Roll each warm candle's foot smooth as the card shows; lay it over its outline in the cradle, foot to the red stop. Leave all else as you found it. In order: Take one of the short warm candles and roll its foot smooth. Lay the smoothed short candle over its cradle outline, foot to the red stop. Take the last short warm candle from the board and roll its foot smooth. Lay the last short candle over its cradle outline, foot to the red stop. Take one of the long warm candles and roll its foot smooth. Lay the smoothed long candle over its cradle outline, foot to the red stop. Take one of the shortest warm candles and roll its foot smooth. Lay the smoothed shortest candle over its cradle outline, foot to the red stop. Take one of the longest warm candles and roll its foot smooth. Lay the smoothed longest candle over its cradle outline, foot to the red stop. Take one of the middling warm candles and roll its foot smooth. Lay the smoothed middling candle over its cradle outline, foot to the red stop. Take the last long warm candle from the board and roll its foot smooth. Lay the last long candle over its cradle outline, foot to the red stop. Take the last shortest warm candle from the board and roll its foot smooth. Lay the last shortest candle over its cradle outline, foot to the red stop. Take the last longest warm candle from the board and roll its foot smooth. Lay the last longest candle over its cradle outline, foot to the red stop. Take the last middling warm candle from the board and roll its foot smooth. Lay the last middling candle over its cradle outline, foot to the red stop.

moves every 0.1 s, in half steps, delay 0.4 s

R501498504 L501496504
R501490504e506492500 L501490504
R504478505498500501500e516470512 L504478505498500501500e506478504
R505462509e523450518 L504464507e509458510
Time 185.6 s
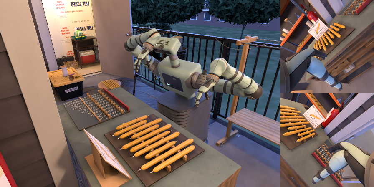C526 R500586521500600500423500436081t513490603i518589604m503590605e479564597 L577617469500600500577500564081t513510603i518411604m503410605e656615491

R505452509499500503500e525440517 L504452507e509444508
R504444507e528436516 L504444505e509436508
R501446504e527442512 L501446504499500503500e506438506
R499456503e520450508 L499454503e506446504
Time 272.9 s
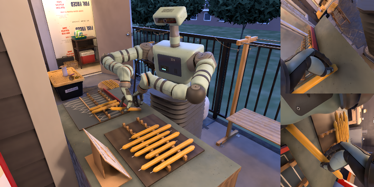C526 R469628477449586490560527425015t512526604i519553605m503554605e440581561 L492638502506598482575484436011t513472604i518449605m504448605e561594447

R488492508511508475500 L528474455499504496500
R483490512515510468500 L516482453498504494500e527490491
R477492514516510465500 L505490452498506492500
R472494517516510465500 L499496452496506493500
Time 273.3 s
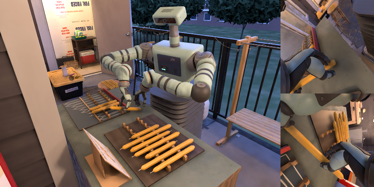C526 R468627478454589493561525425015t512526604i519553605m503554605e440580562 L498634496505598482575484436027t513480604i518441605m504441605e569589443

R462494525515510468500 L499498450496506493500
R448496540511508475500 L499498450496506493500
R430496556508504485500 L499498452496506493500
R413500570506502492500 L500498454496508493500
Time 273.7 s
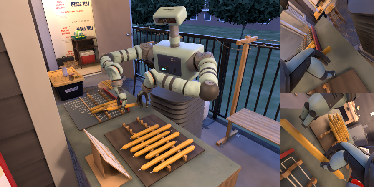C526 R463626482482598508560518422015t512526604i519553605m503554605e438581565 L499632484510597480571479433027t512480604i518440605m504441605e574587441

R406502574503502495500 L499496452494508494500
R405502575503502495500 L499496450494506494500
R405502575504502494500 L499498450496506493500
R406502574504502494500 L500498449496506493500
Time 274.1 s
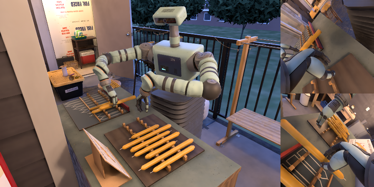C526 R449626492492599513560515421015t512526604i519553605m503554605e434582576 L499632473513596477566474430027t512480604i518440605m504441605e575585440

R408502572 L500498449496506493500
R413502568503500497500 L501498451496506493500
R424502563503502497500 L501498451494508494500
R435504553 L501498451494508494500
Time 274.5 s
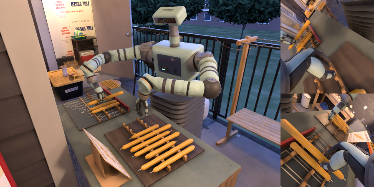C526 R425628511498599515559514421015t512526604i519553605m503554605e432583590 L499632460518595473561468427027t512480604i518440605m504441605e575584440

R445504545502500499500 L499498452496506493500
R457504537 L500496456496506495500
R471502526502500499500 L502496468497504497500
R482498516 L502498480497502499500
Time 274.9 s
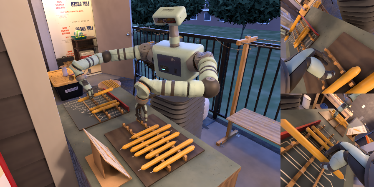C526 R408629524500599516559513420015t512526604i519553605m503554605e432583595 L498632449521593469554462425027t512480604i518440605m504441605e573583441

R494496508
hold
L503496501
hold
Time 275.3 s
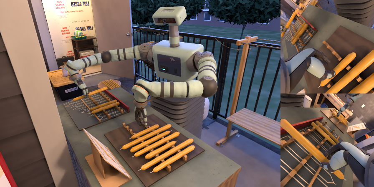C526 R401630529501599517559513420015t512526604i519553605m503554605e432583595 L498632442522591466551460424027t512480604i518440605m504441605e571583441

hold
hold
R501496502 L501498504
R499496503 L499498504
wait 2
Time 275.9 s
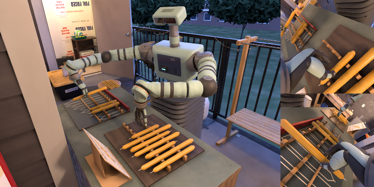C526 R401630530501599517559513420015t512526604i519553605m503554605e432583595 L498632442522591466551459424027t512480604i518440605m504441605e571583441

hold
R503504501499502503500 L505508496
R503516503497502505500 L506520492
R503526503497504505500 L508528491
R501532504496504506500 L509528489
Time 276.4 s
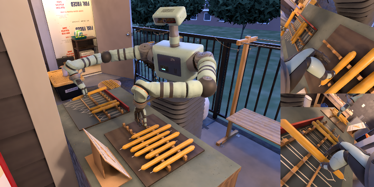C526 R401630530501599517559513420015t512526604i519553605m503554605e432583594 L498632443522591466551459424027t512480604i518440605m504441605e570583441

R501528504497502505500 L508520491
R503518501499502503500 L507512496
R504510501
R504506501
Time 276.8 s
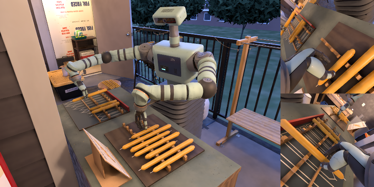C526 R400636530497599515556514419015t512526604i519553605m503554605e432586597 L499638440522591466551460424027t512480604i518440605m504441605e571586442

R503500501
hold
hold
Rt502510497i499492497m500497499 Lt500496500i500504500m500505500
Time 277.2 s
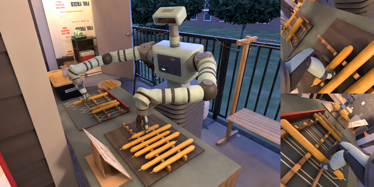C526 R400640530497599514555514418015t512526604i519553605m503554605e432588598 L499640440522591466551460424027t512480604i518440605m504441605e572587442

R503496501t499500500i500500501m500499500 L503498501t500491500i500510500
Rt500499500i500501500m500501500 Lt500496500m500505500
R503494501t500499500i500502500m500502500 L504498501t500497500i500504500m500505500
R503486501t500499500i500502500m500503500 Lm500501499
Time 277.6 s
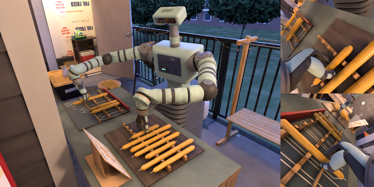C526 R400640530497599514556514418015t513525604i519553605m503554605e432588598 L499640440522591466551460424026t513480604i518441605m504442605e572587442

R504476499t500498500i500503500m500503500 L505496503t501489497i500506498m500502499
R510464492499500503500t500496500i500504500m500504500 Lt502482494i499510496m500504498
R522454484e497474499 Lt502480493i499512496m500506498
R546452473498496507500i499502500m501502500 L504490501i499513495
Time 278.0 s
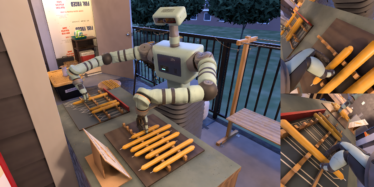C526 R400639530497599514556514418020t512523604i519555606m503556605e432588598 L499640440522591466551459424018t512477605i518447605m504447605e572587441

R573456459495494512500 L504482501m500507498
R593462451495494516500 L503470503
R607464442495492516500 L501460508501500502500
R611466439493492517500 L493460525503498510500
